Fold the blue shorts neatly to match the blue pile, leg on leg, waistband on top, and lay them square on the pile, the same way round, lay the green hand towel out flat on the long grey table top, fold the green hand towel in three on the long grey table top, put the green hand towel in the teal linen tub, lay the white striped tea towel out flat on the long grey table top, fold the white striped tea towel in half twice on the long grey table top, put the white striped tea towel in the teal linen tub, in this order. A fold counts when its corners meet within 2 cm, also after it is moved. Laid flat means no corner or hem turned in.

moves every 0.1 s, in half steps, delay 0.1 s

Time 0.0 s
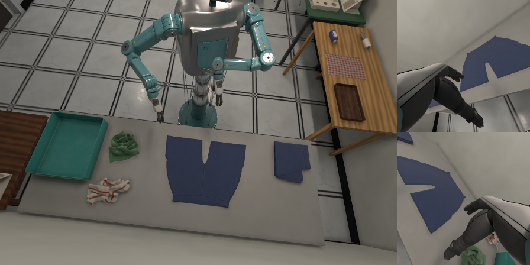C567 R455772398500600500526500403096t515488623i521606624m504606625e409726483 L546763426500600500474500596096t515512623i521394624m504394625e612704452

hold
E509499
E531498
E563495
E597492
E624490
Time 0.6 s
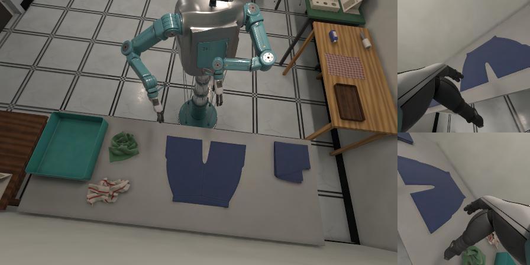C567 R455772398500600500526500403096t515488623i521606624m504606625e409726483 L546763426500600500474500596096t515512623i521394624m504394625e612704452

E640489
E644489
E636490
E615491
E583493
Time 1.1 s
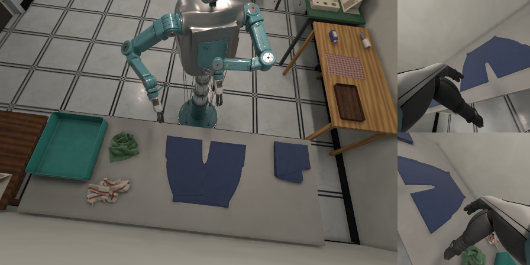C567 R455772398500600500526500403096t515488623i521606624m504606625e409726483 L546763426500600500474500596096t515512623i521394624m504394625e612704452

E548496
hold
hold
hold
hold
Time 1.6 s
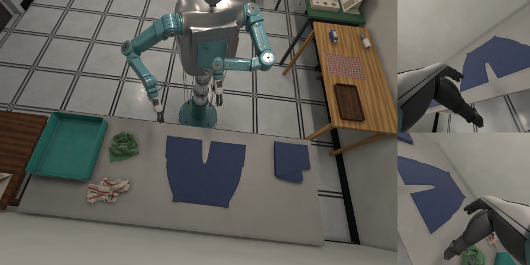C567 R455772398500600500526500403096t515488623i521606624m504606625e409726483 L546763426500600500474500596096t515512623i521394624m504394625e612704452

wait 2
L518500500
L538502502500498500500
L552504503
L558504504500498500500
L564502504500496500500e557488525
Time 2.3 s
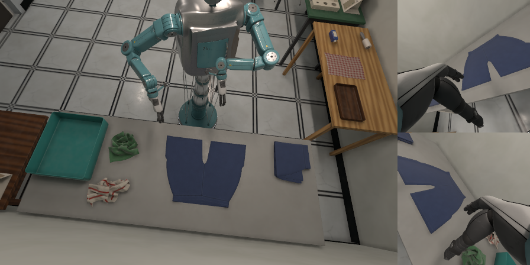C567 R455772398500600500526500404096t515488623i521606624m504606625e409726483 L552763426500600500473500596096t515512623i521394624m504394625e618704454

L568502503e560486531
L573504504500496500500e565486537
L578504506e566486544
L583504506500496500500e566486551
L586504506502496499500e566486557
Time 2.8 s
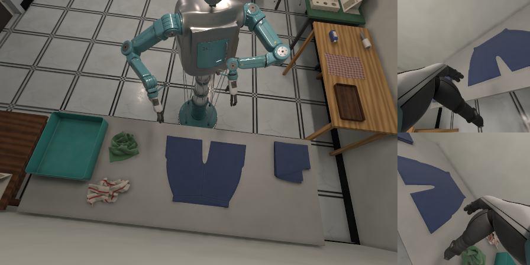C567 R455772398500600500526500404096t515488623i521606624m504606625e409726483 L569764427500600500470500595096t515512623i521394624m504394625e634701463

L589506507502496499500e561484561
L589506504500496500500e561482567
L590504505500496500500e556480570
L592504507500496500500
L590504505500496500500
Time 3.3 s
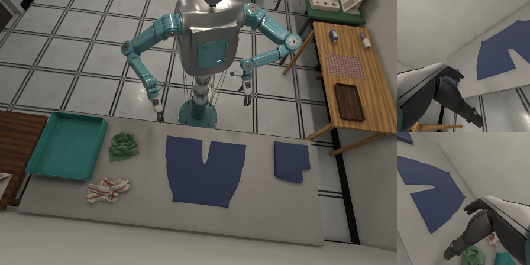C567 R455772398500600500526500404096t515488623i521606624m504606625e409726483 L594766429500600500467500594096t515512623i521394624m504394625e651697480

L590506505500496500500
L589504504499496498500
L588504505499496498500
L585504505500496500500e517486558
L580504506500496500500e513484549
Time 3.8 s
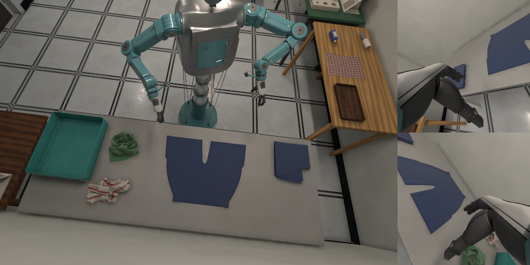C567 R455772398500600500526500404096t515488623i521606624m504606625e409726483 L618767430500600500463500593096t515512623i521394624m504394625e661694499

L576504504500496500500
L571504504500496500500
L565502503500496500500
L561502504
L555502504500498500500
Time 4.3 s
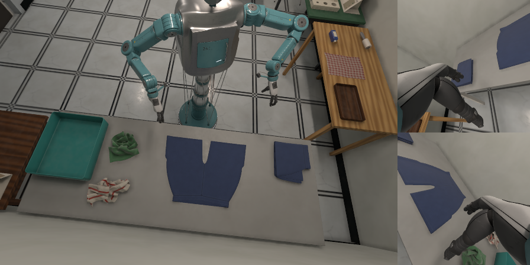C567 R455772398500600500526500403096t515488623i521606624m504606625e409726483 L637768431500600500460500592096t515512623i521394624m504394625e664691511

L544504503
L527502501499498498500
hold
hold
hold
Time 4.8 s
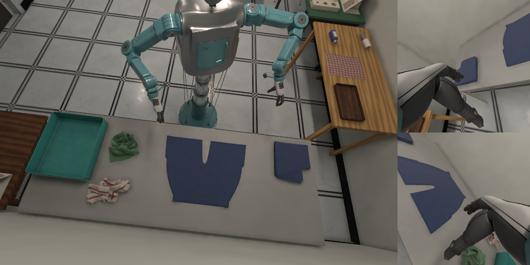C567 R455772398500600500526500403096t515488623i521606624m504606625e409726483 L647768431500600499459501591096t515512623i521394624m504394625e664690516

hold
hold
R500508500e501508502 L500508500e500512500
R500520500e503522500 L500520500e500534503
R500534500e503538500 L500534500e499552508
R500544500e503546500 L500546500e499562506
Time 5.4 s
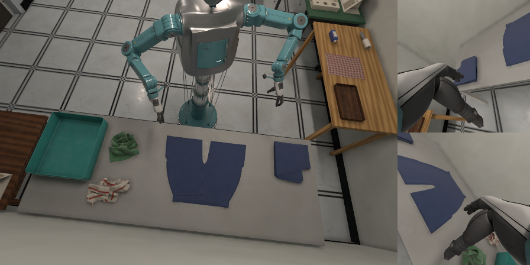C567 R455774398500600500526500403096t515488623i521606624m504606625e410728483 L647769431500600500459500591096t515512623i521394624m504394625e664693516

R500554500e504550502 L500554500501500502500e498566504
R500554500e504550502 L500552500e500562503
R500550500e503548500 L500550500e500558503
R500544500e503546500 L500544500e500556503
R500542500e503544500 L500542500e500552503
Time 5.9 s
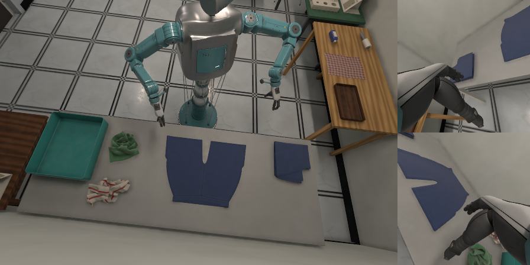C567 R455788398500600500526500404096t515488623i521606624m504606625e410741483 L647784432499600500459499591096t515512623i521394624m504394625e664709517

R500542500e502542499 L500540500e500550503
R500544500e502544499 L500542500e500550503
R500542500e503546500 L500544500e500552503
R500540500e503544500 L500542500e501550502
R500540500e503542500 L500540500e500550503
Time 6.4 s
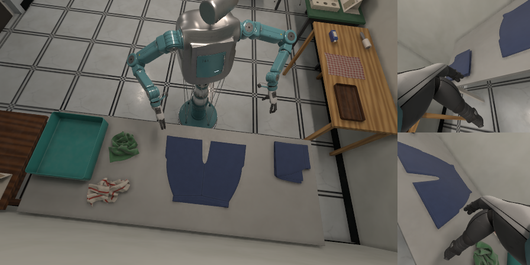C567 R455799398500600500526500403096t515488623i521606624m504606625e411753483 L647795431499600500459500591096t515512623i521394624m504394625e664723518

R500538500e503542500 L500538500e500548503
R500530500e500540500 L500530500e501546504
R500516500e499528498 L500516500e499534506
R500504500
hold
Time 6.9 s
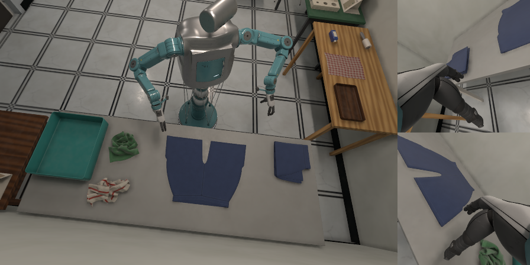C567 R455807398500600500526500403096t515488623i521606624m504606625e411763483 L647803431500600500459500591096t515512623i521394624m504394625e664735519

hold
hold
hold
L500500500
R500500500
Re499508498 L500498500499500498500e501508502
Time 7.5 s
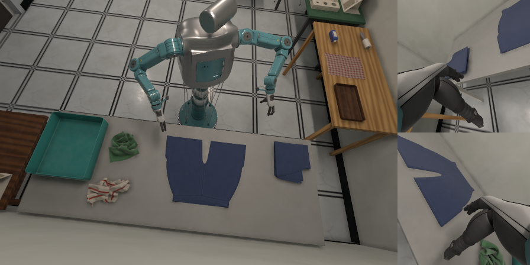C567 R455807398500600500526500403096t515488623i521606624m504606625e411763483 L647803432499600500459500591096t515512623i521394624m504394625e664735519

R500498500e496514495 Le503512503
Re493516495 Le503514503
Re493516495 Le503514503
Re495520494 Le503516503
Re494524492 Le504520502
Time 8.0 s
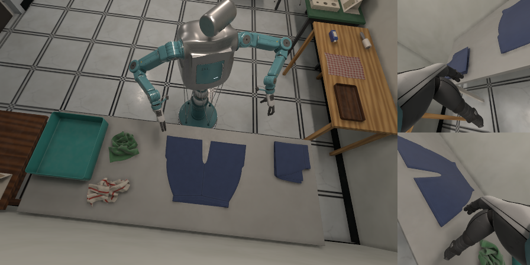C567 R455807398500600500526500403096t515488623i521606624m504606625e410766483 L647803432500600500459500591096t515512623i521394624m504394625e665738520

Re492526491 Le504522502
Re494528490 Le505524503
Re494530490 Le503524503
Re495530488 Le503526503
Re495530488 Le504526502
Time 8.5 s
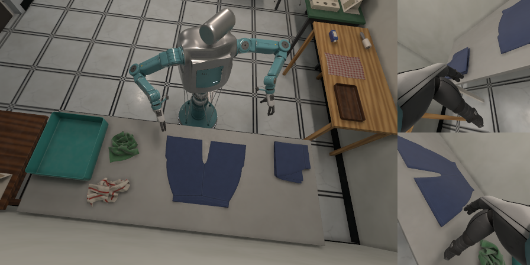C567 R455807398500600500526500403096t515488623i521606624m504606625e409773480 L647803431500600500459500591096t515512623i521394624m504394625e666744521

Re497532487 Le503526500
Re497532487 Le503526500
R500500500e498532486 Le503526500
Re498530486 Le503526500
Re498526486 Le502522499
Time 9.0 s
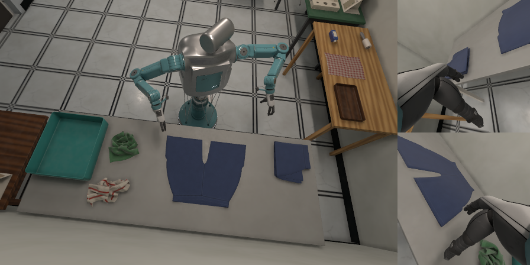C567 R455807398500600500526500404096t515488623i521606624m504606625e408782477 L647803431500600500459500591096t515512623i521394624m504394625e666751521

R500502500e498520488 L500502500e502520499
Re499518490 Le502516499
Re499514493 Le502514499
R500502500 L500502500
hold
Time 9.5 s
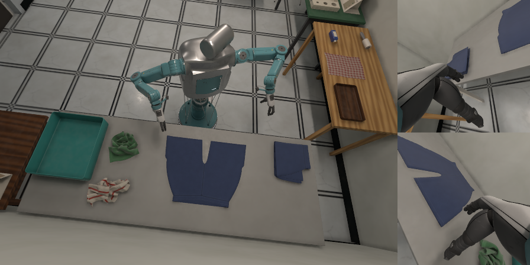C567 R455807398500600500526500404096t515488623i521606624m504606625e408787474 L647803431500600500459501591096t515512623i521394624m504394625e667755521

hold
hold
hold
R499504493m500499500 L486502493500506500500
R497506484500502497500m500499500 L470502489500512500500t500499500
R495508475501504494500t500505501i500497501m500498500 L453504482500518500500t500495501i500503501m500502500
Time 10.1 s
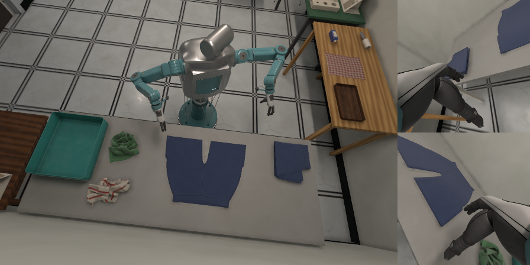C567 R455807398500600500526500403096t515488623i521606624m504606625e407787474 L647803431500600500459500591096t515512623i521394624m504394625e667756521

R495510473499504493500t500502501i500498501m500498500 L444506476500522500500t500499501i500502501
R496512467499502493500t500506501i500495501m500496500 L434506474500528500500m500502500
R495514463499502493500t500501500i500498500m500497500 L426508473500530500500t500499500i500501500m500502500
R495514463501504492500 L423508473501532502500i500501500m500502500
R495516463501504492500t499500500i500503499m500498500 L421508474501532502500t500497501i500501500m500503500
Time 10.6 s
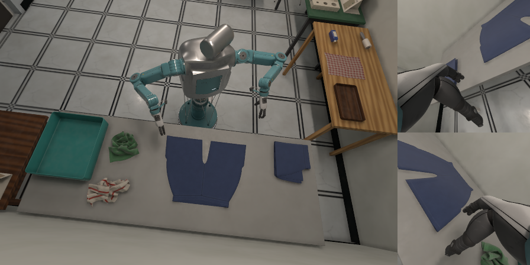C567 R454810390506600500524499403092t515493624i521598626m504602625e407786470 L630805425500600500481500598096t515510623i521398625m504396625e667764510

R495516463499502493500t500503501i500505499m500499500 L423508476500532500500t500496501i500498499m500501500
R495516463499500493500t500509502i500502500m500498501 L421508477500532500500t500491502i500499500m500502500
R499516462499500493500t500502500i500501499m500498500 L420510479500532500500t500499500i500498499m500502500
R502518462499500493500t500501500m500496500 L421510480500534500500t500496501m500503500e482524437
R506518461499498493500t500498499 L421510483500534500500t500504499i500496499
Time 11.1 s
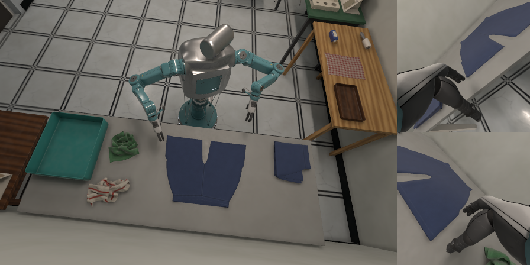C567 R453814380513599501522498402086t515498625i521599626m504600626e407784465 L609807419500600500510500599087t515503625i521402627m504399625e663775493

R508518460501498494500t500501500m500497500 L420508486498534501500t500500499i500497498m500503500
R511518460501500494500 L421508490500534503500
R512518461501500494500t500503500i500501498m500497500 L423510492501534502500t500498499i500502499m500503500
R513516463500498497500t500506501i500503499m500498500 L424510496500534500500t500497500i500501500
R512514461t500500499i500506499 L423510499500532500500t500490501i500506501m500505500
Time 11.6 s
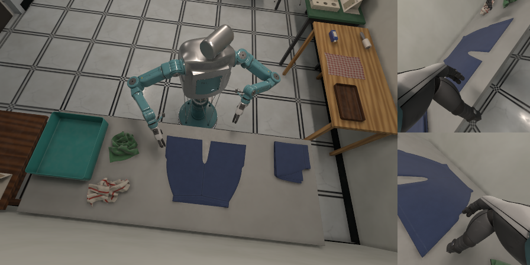C567 R455819369518598502523497403083t515498625i521596627m504595625e407778456 L588809416500600501541499591085t515503624i521402625m504403625e657780478

R513514463500498497500t500501499i500500499m500498500 L424510503498532501500t500498500i500502500m500502500
R516516463500496497500t500501499i500493499m500497500 L426510505498534501500t500496500i500502500
R519516463500494497500t500503500i500498500m500498500 L424510506500534500500t500490500i500506500m500504500
R522514464500494500500t500513501i500496501m500494500 L425510507501534502500t500499500i500503500m500503500
R522510464500496500500t500503500i500497500m500497500 L427510509501534502500t500501500i500499500m500501500
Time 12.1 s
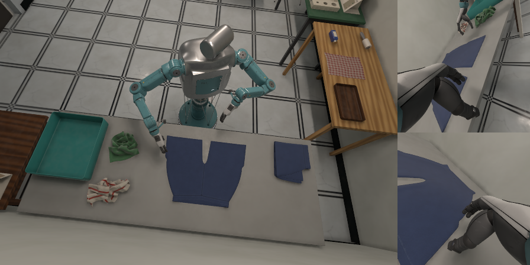C567 R459823360520598503525498403077t515502624i521594626m504592625e412783447 L570812416500600500564500577076t515497625i521406626m504406625e647785465

R523506462500496500500t500501500i500494499m500497500 L427510509500534500500t500497500i500502500m500502500
R523504462497494500500t500500499i500503500 L425512510500534500500t500502500i500499500m499500500
R525502464498494501500t500511500i500498501m500495500 L427512509498534501500t500496500i500503500m500503500
R525500464498494501500t500501500i500497500m500498500 L428510511498534501500t500501499i500500499
R526500465498494504500t500499500i500494499m500497500 L427510512501532502500t500498499i500503499m500505500e449500464
